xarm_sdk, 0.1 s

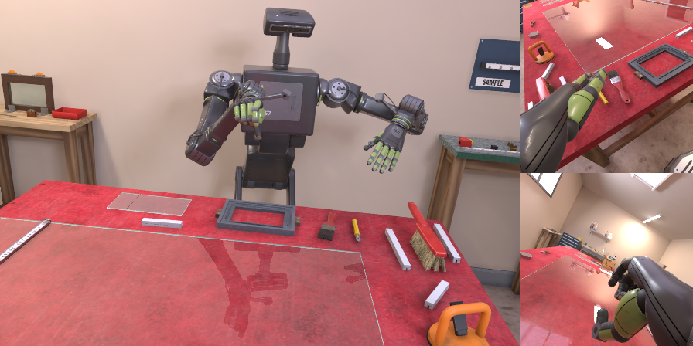R 630 -108 289, 70 6 -71, 71 -17 69, 23, tips 16 20 107, 17 73 107, 6 43 74, -10 40 66, -22 39 59. L 417 273 159, -16 -40 -90, -94 34 1, 29, tips 56 -104 74, 26 -143 97, 5 -153 102, -18 -145 98, -40 -123 86. Base. Camera 1735 -177 593, -93 7 -35, 5 100 7
right.set_servo_cartesian([630.2, -108.1, 289.2, 136.0, -9.4, 85.6])
right.set_gripper_position(204)
right.move_thumb(16.3, 20.2, 106.5)
right.move_index(16.6, 73.4, 107.4)
right.move_middle(6.0, 43.3, 74.4)
right.move_ring(-10.0, 40.0, 65.8)
right.move_little(-21.6, 39.2, 59.4)
left.set_servo_cartesian([416.8, 273.0, 159.1, 179.4, -25.4, -109.7])
left.set_gripper_position(259)
left.move_thumb(55.7, -104.1, 74.0)
left.move_index(26.5, -143.3, 96.8)
left.move_middle(4.6, -153.4, 101.9)
left.move_ring(-17.6, -144.9, 97.6)
left.move_little(-39.7, -122.7, 85.7)
base.move(0.0, 0.0, 0.0)

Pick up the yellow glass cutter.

right.set_servo_cartesian([632.7, -61.9, 267.3, 139.2, -1.2, 94.8])
right.set_gripper_position(209)
right.move_thumb(16.2, 20.2, 106.5)
right.move_index(15.9, 73.0, 107.6)
right.move_middle(6.0, 43.3, 74.5)
right.move_ring(-10.0, 40.0, 65.9)
right.move_little(-21.4, 39.2, 59.5)
left.set_servo_cartesian([416.8, 272.7, 159.0, 179.4, -25.4, -109.7])
left.set_gripper_position(261)
left.move_thumb(56.1, -103.3, 74.7)
left.move_index(26.4, -143.3, 96.8)
left.move_middle(4.5, -153.5, 101.8)
left.move_ring(-17.5, -145.3, 97.0)
left.move_little(-39.8, -122.8, 85.6)
